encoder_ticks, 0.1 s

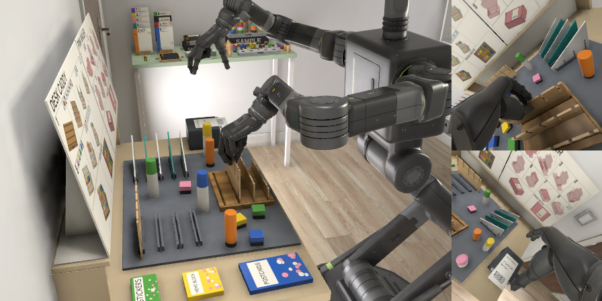R joints 97 69 -65 111 81 -83 31, 474 -312 280, 0 0 -100, 98 18 0, 96, tips 15 -12 123, 24 105 124, 6 106 125, -10 40 66, -21 39 60. L joints 94 21 -97 114 45 -90 96, 472 18 109, 9 4 -100, -100 -3 -9, 0, tips 15 -40 125, 24 -53 125, 7 -54 125, -10 -43 56, -22 -41 51. Torso joints 255. Base. Camera 693 1106 676, -17 -88 -44, -98 19 -2
3148,2834,1304,3313,2972,1100,2404,96,15,-12,123,24,105,124,6,106,125,-10,40,66,-21,39,60,3119,2290,945,3344,2563,1023,3142,0,15,-40,125,24,-53,125,7,-54,125,-10,-43,56,-22,-41,51,255,0,0,2048

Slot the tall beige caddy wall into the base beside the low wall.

3148,2833,1303,3313,2972,1100,2403,96,15,-12,123,24,105,124,6,106,125,-10,40,67,-21,38,60,3115,2290,942,3344,2558,1024,3144,0,19,-59,117,22,-44,121,6,-46,121,-11,-42,56,-21,-41,52,255,0,0,2048
